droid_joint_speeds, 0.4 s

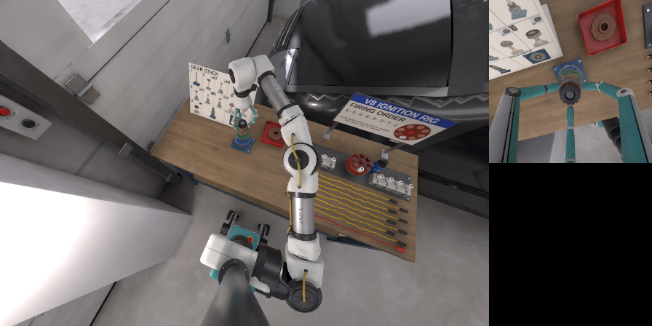R joints 125 -14 -113 35 -53 95 4, 622 202 224, 0 0 -100, -75 -66 0, 54, tips 0 -33 200, 29 17 200, -29 17 200. Torso joints 229. Camera 169 18 925, 33 13 -93, 35 -94 0

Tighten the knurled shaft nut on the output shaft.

[-0.05, 0.01, 0.15, -0.01, -0.16, 0.04, -2.03, 0.69, 0.000, 0.000, 0.000, 0.000, 0.000, 0.000, 0.000, 0.000, 0.000, 0.000]
